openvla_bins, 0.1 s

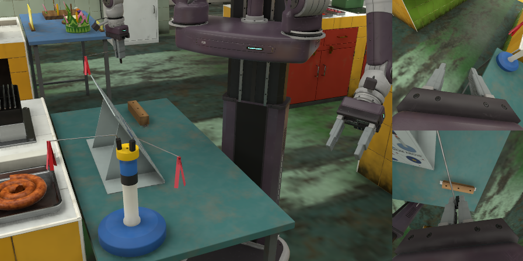R -311 -311 1790, 4 88 46, -72 -29 63, 11. L 342 42 1009, -49 83 -27, -77 -28 57, 56. Base. Camera 766, 1 -91 -42

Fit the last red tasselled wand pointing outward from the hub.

126 125 109 127 114 121 0 128 128 128 128 128 128 151 128 128 128
